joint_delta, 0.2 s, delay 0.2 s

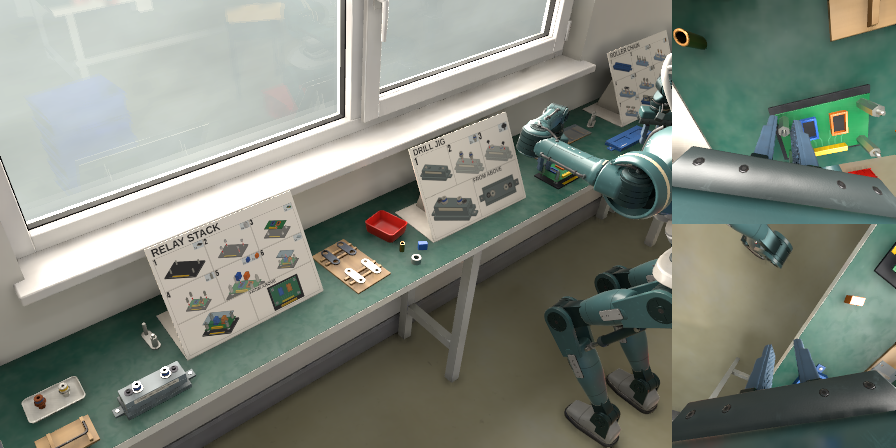R joints 91 85 -79 135 -82 98 -83, 301 -319 130, 1 0 -100, 72 70 0, 28. L joints 93 10 -100 81 94 -81 -136, 480 -8 45, 1 0 -100, -44 -90 0, 20. Torso joints 272. Base. Camera -602 1675 1229, 64 -46 -61, -58 -81 0

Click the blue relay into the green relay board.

L503500503501503496498508 B500500500
